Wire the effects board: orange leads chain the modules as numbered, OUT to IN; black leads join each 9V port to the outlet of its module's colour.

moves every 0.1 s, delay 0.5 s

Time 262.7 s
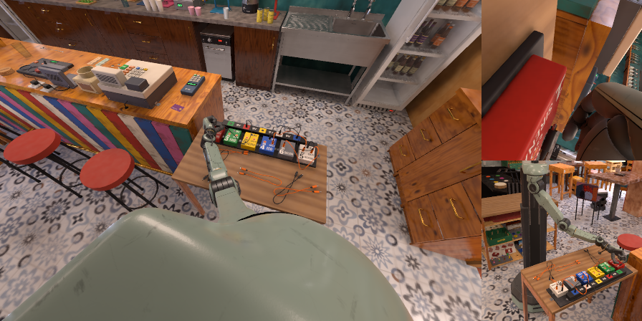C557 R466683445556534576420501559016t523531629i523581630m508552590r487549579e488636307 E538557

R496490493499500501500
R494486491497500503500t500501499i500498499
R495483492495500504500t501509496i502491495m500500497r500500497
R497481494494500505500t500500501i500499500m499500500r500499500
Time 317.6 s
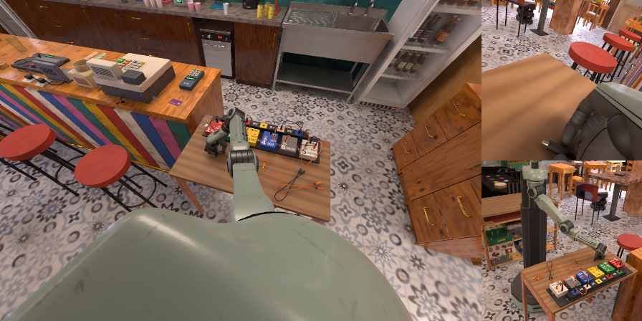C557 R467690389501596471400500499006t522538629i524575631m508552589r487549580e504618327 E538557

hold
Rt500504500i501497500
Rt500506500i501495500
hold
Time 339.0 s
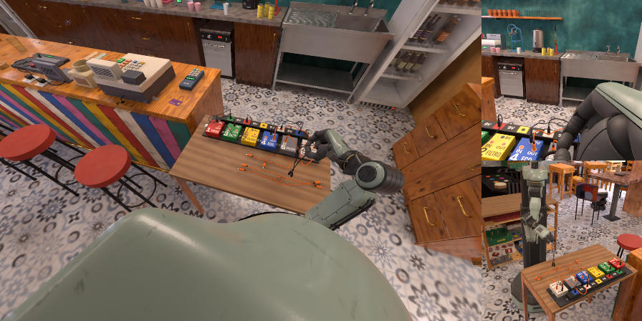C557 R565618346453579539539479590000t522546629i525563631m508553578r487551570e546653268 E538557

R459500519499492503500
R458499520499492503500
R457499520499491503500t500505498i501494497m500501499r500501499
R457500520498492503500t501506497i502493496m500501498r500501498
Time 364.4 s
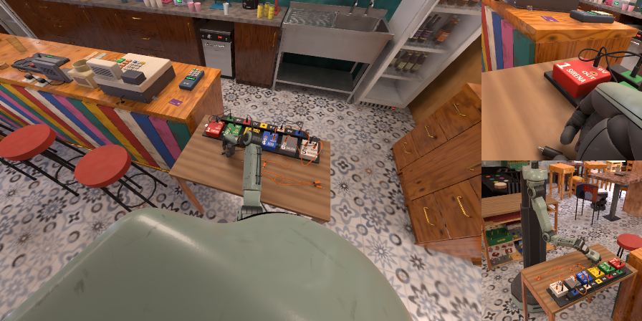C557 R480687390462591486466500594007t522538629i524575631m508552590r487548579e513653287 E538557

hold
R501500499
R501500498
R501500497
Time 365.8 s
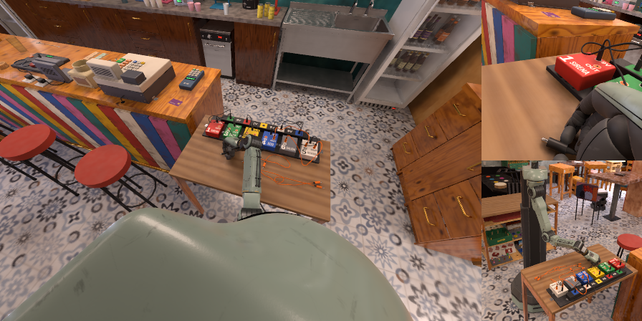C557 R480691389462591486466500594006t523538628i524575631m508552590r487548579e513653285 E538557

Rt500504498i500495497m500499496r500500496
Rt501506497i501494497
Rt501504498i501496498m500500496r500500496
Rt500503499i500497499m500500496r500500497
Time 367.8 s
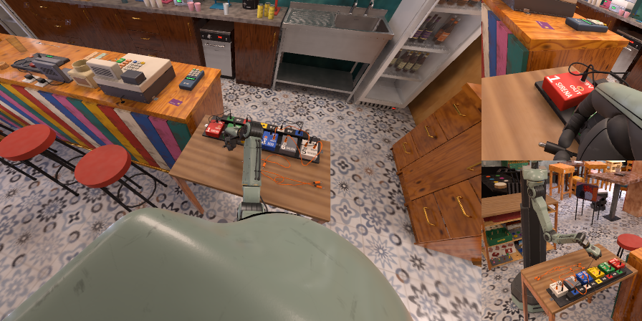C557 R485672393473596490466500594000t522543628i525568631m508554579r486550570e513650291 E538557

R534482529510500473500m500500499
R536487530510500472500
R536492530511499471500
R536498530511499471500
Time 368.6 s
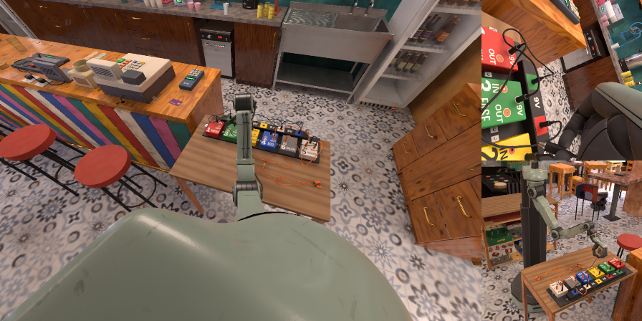C557 R515648418543589516466499594000t522543628i525568631m508554576r486551568e508639308 E538557

R514523511504498488500
R506515505503498494500
R502508502
R500503500t501505498i501495498
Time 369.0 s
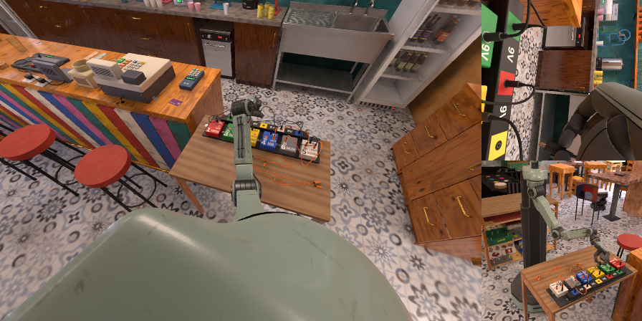C557 R532648432575561528466499594000t522543628i525568631m508554576r486551568e508640308 E538557

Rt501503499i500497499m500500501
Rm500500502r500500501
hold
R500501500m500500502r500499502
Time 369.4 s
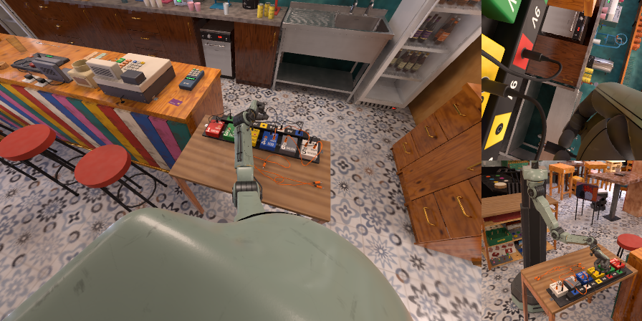C557 R540656438584543532465499594000t522543628i524568631m508554576r486551568e508640306 E538557

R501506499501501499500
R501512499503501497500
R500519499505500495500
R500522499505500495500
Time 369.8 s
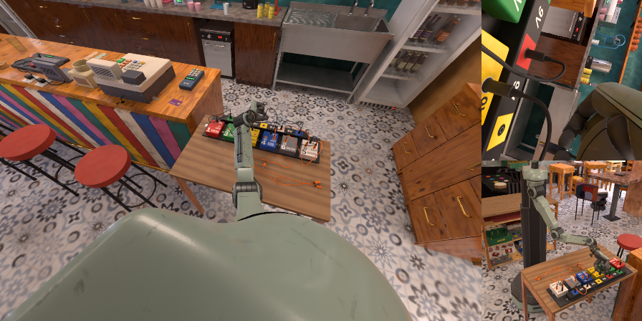C557 R540657438584542533464499593000t522543628i524568631m508554576r486551568e508641306 E538557

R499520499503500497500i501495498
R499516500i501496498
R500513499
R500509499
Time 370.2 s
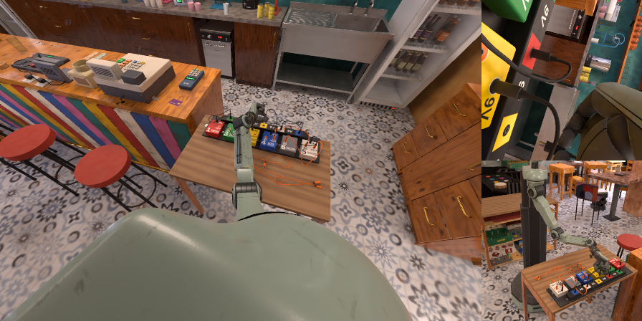C557 R540660438585540533465498594000t522543628i524568631m508554578r486550570e508641305 E538557

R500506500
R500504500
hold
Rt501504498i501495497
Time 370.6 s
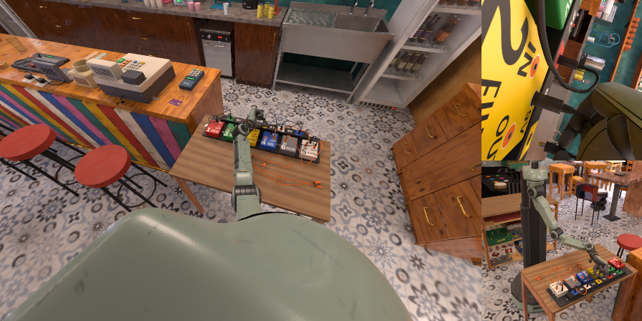C557 R540668437587534535465495593000t522543629i525568631m508554578r486550570e508642304 E538557

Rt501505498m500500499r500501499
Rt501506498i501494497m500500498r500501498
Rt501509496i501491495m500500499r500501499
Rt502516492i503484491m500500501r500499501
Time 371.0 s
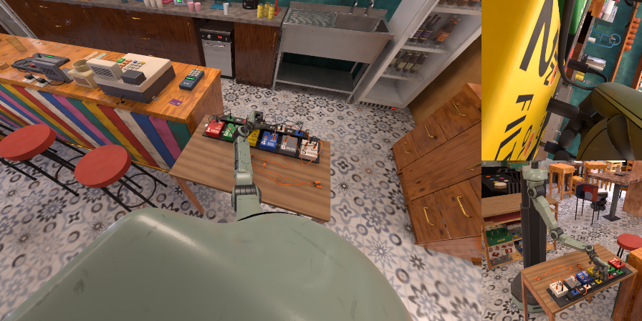C556 R540671437587534535465495593000t522543628i525568631m508554578r486550570e508642304 E538557

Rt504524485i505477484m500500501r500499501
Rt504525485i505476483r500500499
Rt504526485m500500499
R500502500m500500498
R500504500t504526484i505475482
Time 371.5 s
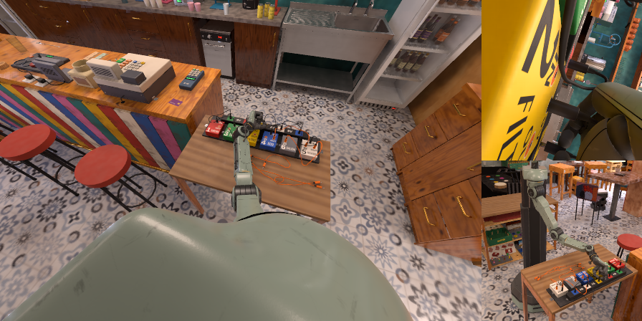C556 R540671437587534535465495593000t522543628i524568631m508554577r486551568e508642304 E538557

R500506500
R500508499
R501510499
R501512499
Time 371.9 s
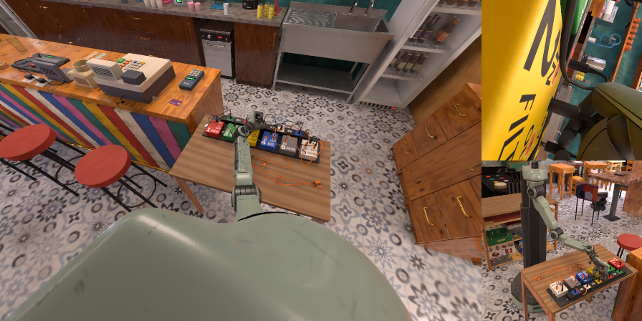C556 R540671437587534535465495593000t522544629i525567632m508554578r486551568e508642304 E538557

R501512499
R501511499
hold
hold
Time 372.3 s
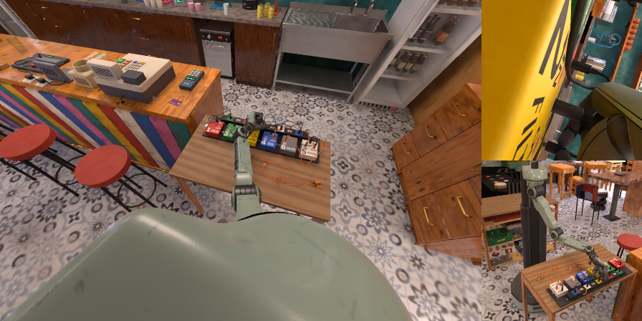C556 R540672438587534535465495593000t521545629i525568632m508554576r486551568e508642304 E538557

R501508499t505522486i505477484m500500501
R501506499t503510494i502490491m500499506r500499505
R501503499t502495499i499505497m500501509r500499506
R501501499t502489502i499511499m500499511r500496509
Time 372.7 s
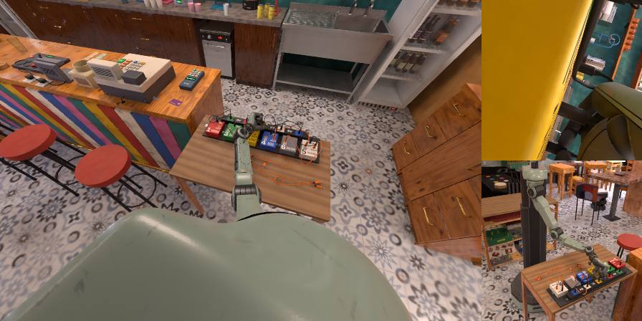C556 R540673438587534535465494593000t520545629i524568632m508554576r486551568e508642305 E538557

Rt502486503i499512500r500498508
Rt501488501i499510501m500499505
R500499500t501493499i499506500
hold
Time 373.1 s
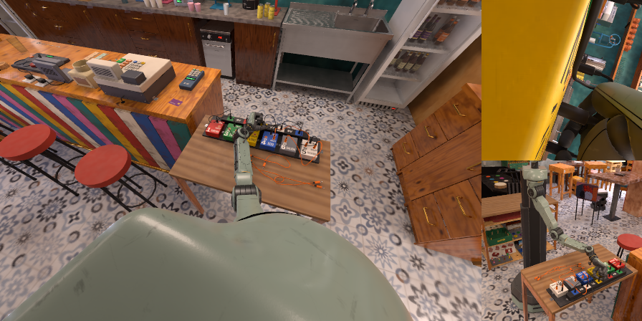C556 R540673437587534535465494593000t520545628i524568631m508553579r487550571e508642304 E538557

hold
Rt500501500i500499500
Ri500498500
Rt500502500i500497500
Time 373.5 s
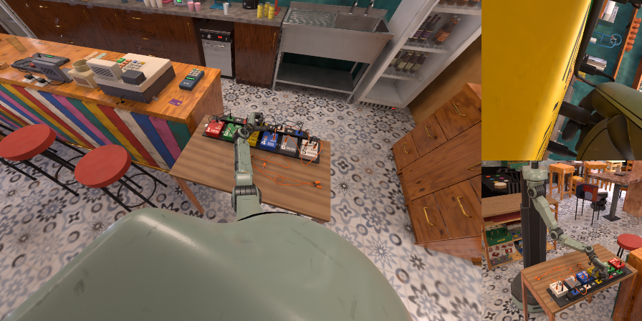C557 R540673437587535535465495593017t522531629i523581630m508552589r487548580e508643304 E538557

Rt500502500
Rt500502500i500498500
Rt500499500
R498498499t500503500i501496500
R495495499t500503500
R491488498499501502500t500504500
R488479498498503506500t500501500i499500500
R487469497496505512500t500504498i500494498m500500498r500500499
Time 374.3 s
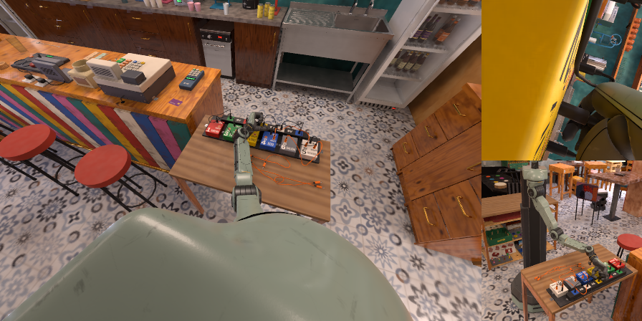C557 R540673437587534535465495593015t523532628i523580630m508552590r486548580e508643304 E538557

R489464495494507517500t500499500i500499500m499500500r500501500
R492468485492509519500t500499500i500499500r500501500
R495477472491511520500t500500501i500502501m500500501r500500501
R498488458492513519500
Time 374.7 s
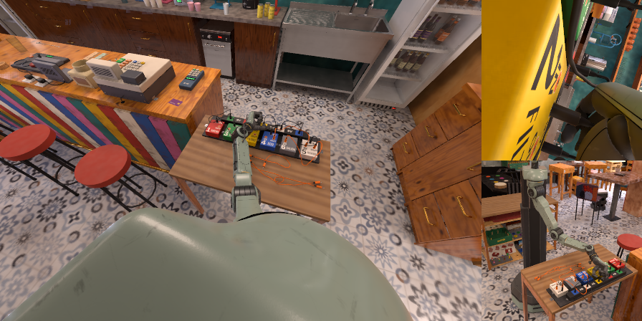C557 R538671436587536534465495594010t522535629i524576630m508552590r486548580e507643303 E538557

R501498447493515517500
R503504442493516516500
R503505441494516516500
R503505441494515516500
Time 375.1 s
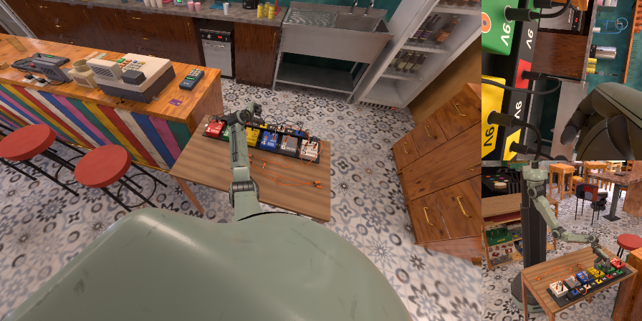C557 R533658432579557522476497597008t522536628i524574630m507552589r486549580e506640307 E538557

R503505441494515516500
R504505442494514516500
R504505445494513515500
R503504457496511512500
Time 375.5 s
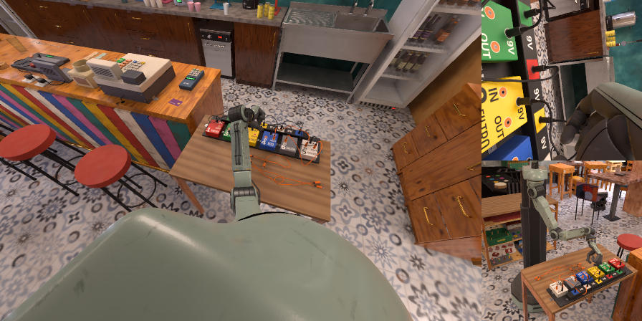C557 R532657410563578501495503600008t522537629i524575630m508552590r486548580e507644301 E538557

R502503472497507508500
R502502485497504504500
R501501495498502502500
hold
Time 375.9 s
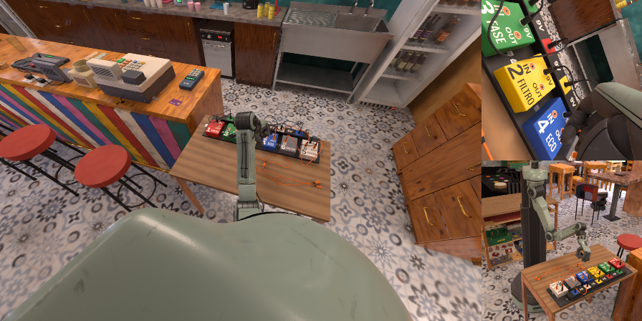C557 R532659383541590485514511598008t523537629i524575630m508552590r486548580e510651291 E538557

hold
R500502503501498502500t500499500i500501500
R499505506503495506500t500498500i499503500
R499509510505491511500
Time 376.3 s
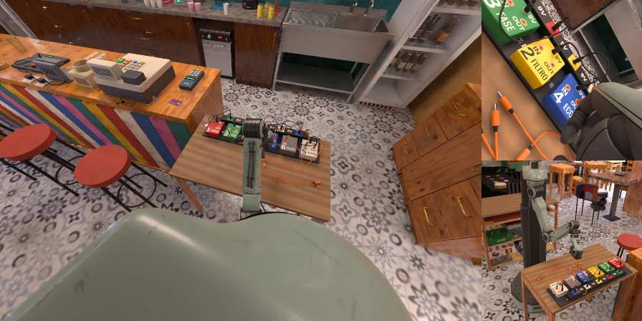C556 R532661370527594477522517596008t522537629i524575630m508552590r486548580e513653285 E538557

R499512514507487515500t500498500
R499514517508485518500
R499515518507485520500
R499515519506485521500
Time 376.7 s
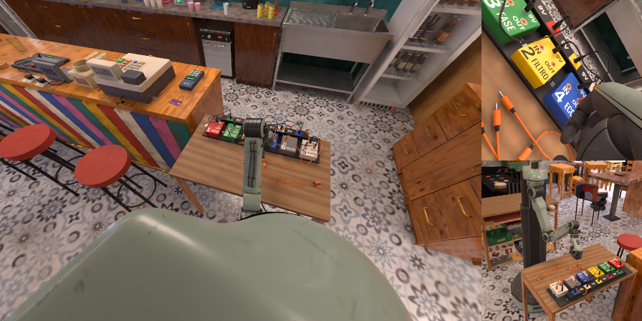C557 R532661370525594477521517596008t522537629i524575630m508552590r486548580e513653285 E538557

R499514518505487519500
R499510514504491515500
R499507509502494510500
R500503504501497505500
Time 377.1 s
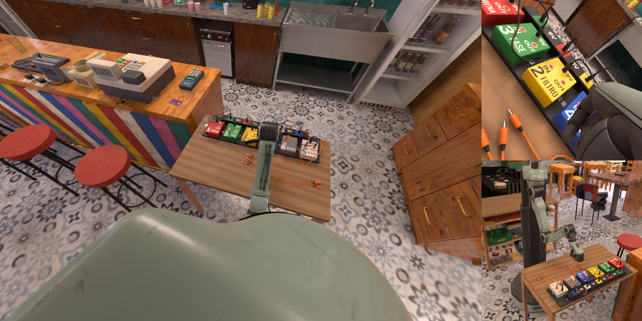C557 R531666376508599489500511599011t522535628i523578630m508552590r486548580e518654283 E538557

hold
R500500500
hold
R499501500
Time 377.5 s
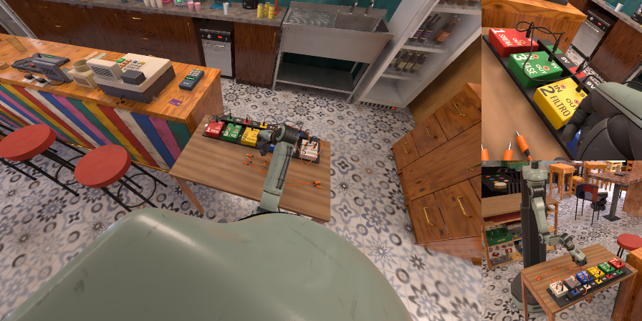C557 R529672384483598494479502598012t522535628i523578630m508552590r486548580e525652285 E538557

R497503500
R494507500500501501500
R488514500500501502500
R483520500500501503500
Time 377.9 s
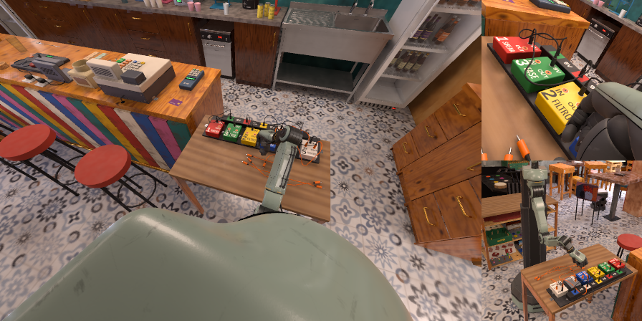C557 R529673385479598494477500597012t522535628i523578630m508552590r486548580e527652286 E538557

R481522500500502503500
R482522501500502503500
R486520500
R492516500500501502500
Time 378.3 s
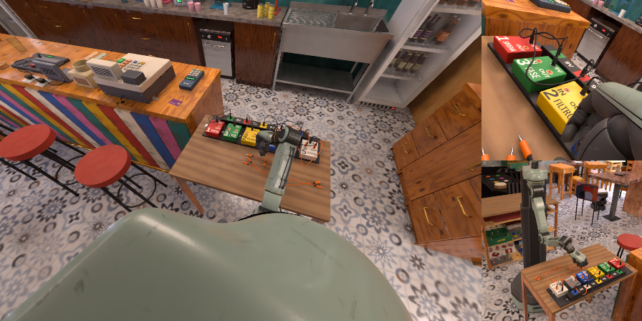C557 R527674385478597495477500597012t522535628i523578630m508552590r486548580e526652285 E538557

R496513500
R499511500
R500507500
R500504500
